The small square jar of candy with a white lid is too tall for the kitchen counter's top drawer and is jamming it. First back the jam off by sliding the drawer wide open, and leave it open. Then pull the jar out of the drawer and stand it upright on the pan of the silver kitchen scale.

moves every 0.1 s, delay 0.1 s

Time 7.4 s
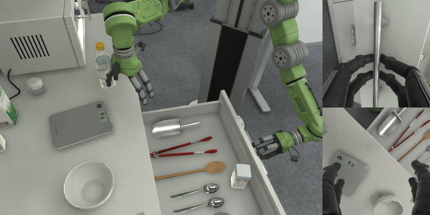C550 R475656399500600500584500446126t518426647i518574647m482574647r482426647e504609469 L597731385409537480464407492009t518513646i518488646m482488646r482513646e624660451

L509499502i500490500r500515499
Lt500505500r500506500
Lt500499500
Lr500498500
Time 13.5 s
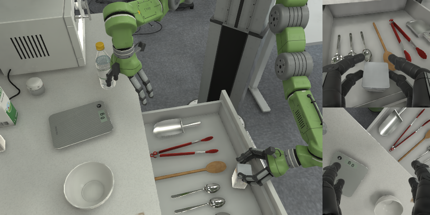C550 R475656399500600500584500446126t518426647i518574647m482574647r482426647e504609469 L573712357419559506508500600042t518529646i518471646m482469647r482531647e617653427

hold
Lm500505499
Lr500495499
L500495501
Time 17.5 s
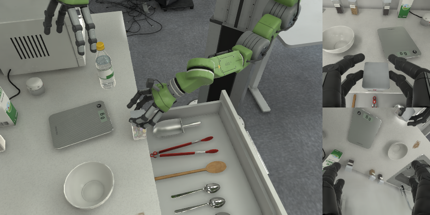C550 R441602392482594471577496436126t518426647i518574647m482574647r482426647e489582466 L477667382421559483478500598043t518529646i518471646m482470647r482530647e584648445

L448491517500495501500r500487497
L447492517500495501500m500512497
L447492517500495500500
L447491518499495500500
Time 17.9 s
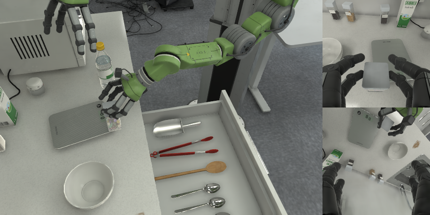C550 R441602392482594471577496436126t518426647i518574647m482574647r482426647e490583466 L454664389423559477472500596043t518529646i518471646m482470647r482530647e569641445

L448492517499494500500m500513497
L449493516500494500500r500486497
L457499514500496500500
L473512510499497500500
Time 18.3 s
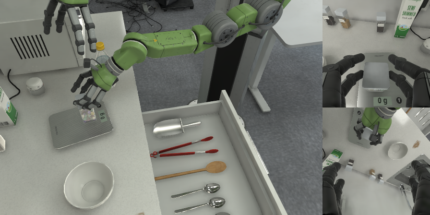C550 R441602392482594471577495436126t518426647i518574647m482574647r482426647e490583466 L431662396425559471464500593043t518529646i518471646m482470647r482530647e551628445

L488520506
L498518502
L503513500500500501500
L504510499r500485497
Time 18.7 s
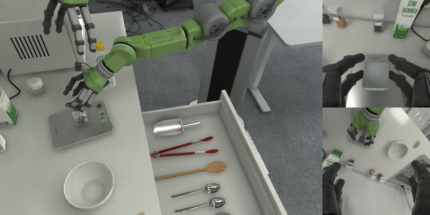C550 R441602392482594471577495436126t518426647i518574647m482574647r482426647e490583466 L425670397425559469462501593043t518529646i518471646m482470647r482530647e543622446

L503506500
Lm500514497
hold
Lr500485496
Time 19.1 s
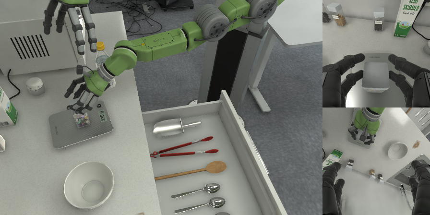C550 R441602392482594471577495436126t518426647i518574647m482574647r482426647e490583466 L425672397425559469462500593043t518529646i518471646m482470647r482530647e543623446

hold
hold
hold
R504499501
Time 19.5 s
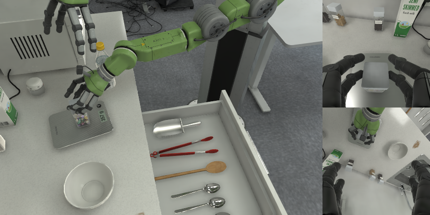C550 R441602392482594471577495436126t518426647i518574647m482574647r482426647e490583466 L425672397425559469462500593043t518529646i518471646m482470647r482529647e543623445

R504498502 Lm500515496
hold
Lm500516496
hold
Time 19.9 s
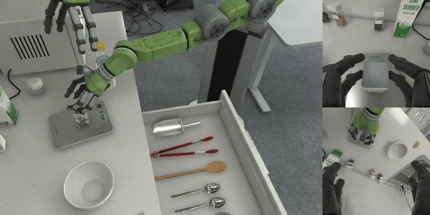C550 R442602393482594471577495436126t518426647i518574647m482574647r482426647e490583467 L425672397425559469462500593043t518529646i518471646m482469647r482529647e543623446

Lt500502500i500498500m500514496r500488497
Lt500508500i500492500m500508497r500494498
Lt500509500i500490500m500504498r500498498
Lt500507500i500492500m500503498r500499498
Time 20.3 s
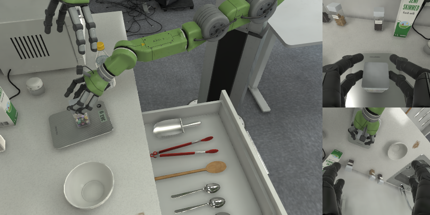C550 R442602393482594471577495436126t518426647i518574647m482574647r482426647e490583467 L425672397425559469462500593051t518534646i518467646m482469646r482530646e543623445

Li500496500m500501499r500500499
Lm500500499r500502500
Lm500499500r500503500
Lm500497501r500504501
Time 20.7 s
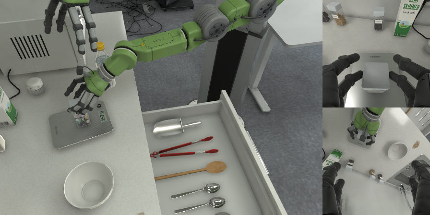C550 R442602393482594471577495436126t518426647i518574647m482574647r482426647e490583467 L425672397425559469462500593061t518539646i518461646m482468645r482532645e543623446

Lm500497501r500505501
L503493501t500506500i500494500m500489501r500510501
L504487501t500511500i500489500m500484501r500515501
L507478502t500511500i500489500m500485500
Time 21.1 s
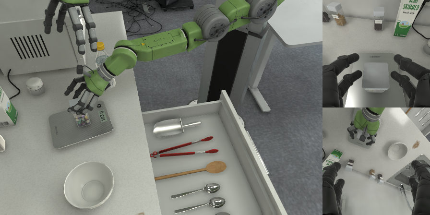C550 R442602393482594471577495436126t518426647i518574647m482574647r482426647e490583467 L425671397425559469462500593067t518542646i518459647m482462646r482540646e543623446

L510470503m500491500r500508500
L515463506
L521459508
L523462509
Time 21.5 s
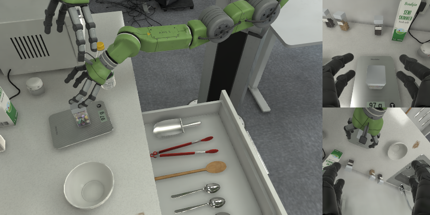C550 R442602393482594471577495436126t518426647i518574647m482574647r482426647e490582467 L430658399425559469462500593085t518551646i518450647m482450647r482550647e548625447

L522467508
L517476507
L511484504
L506491502
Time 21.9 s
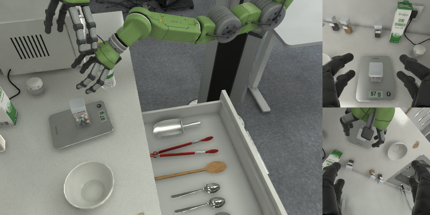C550 R442602393482594471577495436126t518426647i518574647m482574647r482426647e490582467 L437646402425558469463500593085t518551646i518450647m482450647r482550647e554627450

L503496501
hold
hold
hold
hold
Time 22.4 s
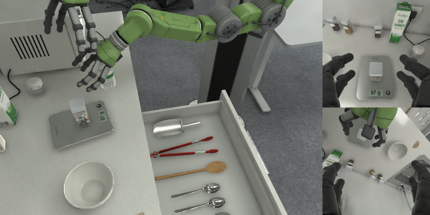C550 R442602393482594471577495436126t518426647i518574647m482574647r482426647e490583467 L438644403425559469463500593085t518551646i518450647m482450647r482550647e555627450

L503499500
hold
L503499500
hold
hold
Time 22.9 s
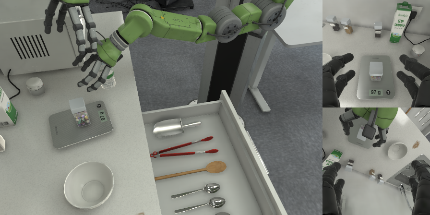C550 R442602393482594471577495436126t518426647i518574647m482574647r482426647e490583467 L438644403425559469463500593085t518551646i518450647m482450647r482550647e555627450

hold
hold
hold
hold
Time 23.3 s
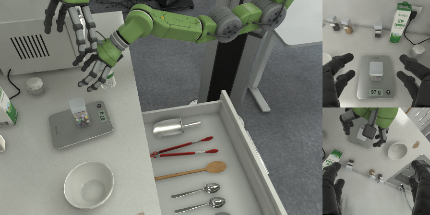C550 R442602393482594471577495436126t518426647i518574647m482574647r482426647e490583467 L439644403425559469463500593085t518551646i518450647m482450647r482550647e555627450

hold
hold
hold
hold
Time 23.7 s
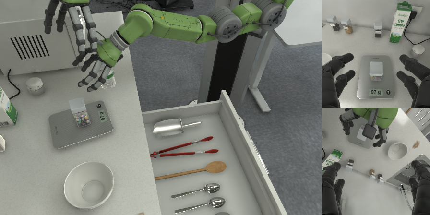C550 R442602393482594471577495436126t518426647i518574647m482574647r482426647e490583467 L439644403425559469463500593085t518551646i518450647m482450647r482550647e555627450

done
